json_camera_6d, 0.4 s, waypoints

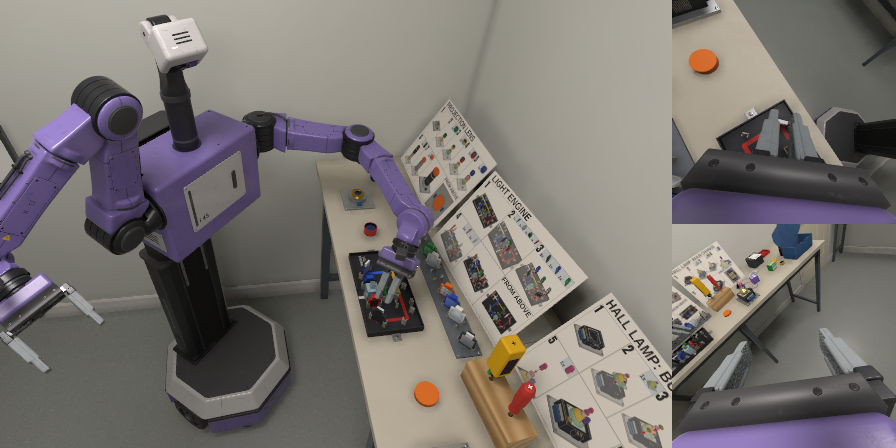R -458 205 736, 72 69 5, -56 63 -54, 94. L 126 187 1104, -36 92 14, -85 -39 36, 18. Base. Camera 1000, 5 -73 -69
{"right": {"position": [-0.458, 0.205, 0.736], "rotation": [0.399, -0.363, -0.842, -0.565, 0.626, -0.537], "gripper": 0.094}, "left": {"position": [0.126, 0.187, 1.104], "rotation": [-0.381, -0.013, -0.924, -0.851, -0.386, 0.357], "gripper": 0.018}, "base": [0.000, 0.000, 0.000]}

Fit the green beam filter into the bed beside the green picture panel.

{"right": {"position": [-0.458, 0.204, 0.736], "rotation": [0.399, -0.363, -0.842, -0.565, 0.626, -0.538], "gripper": 0.094}, "left": {"position": [0.184, 0.125, 1.160], "rotation": [-0.033, 0.004, -0.999, -0.996, -0.084, 0.033], "gripper": 0.016}, "base": [0.000, 0.000, 0.000]}
